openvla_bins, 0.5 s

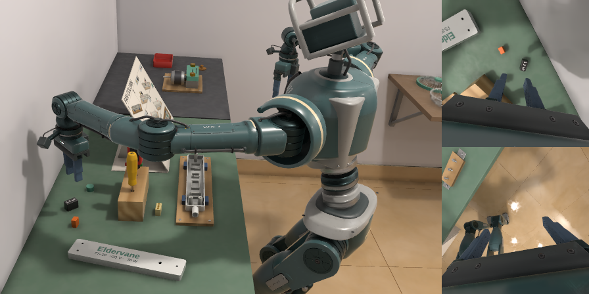R 235 -215 1774, -9 87 49, 53 -37 76, 110. L -410 73 1299, -7 87 48, -70 -39 60, 37. Base. Camera 862, 8 -87 -49

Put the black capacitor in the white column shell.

128 128 128 128 128 128 255 114 154 154 128 128 128 85 128 128 128
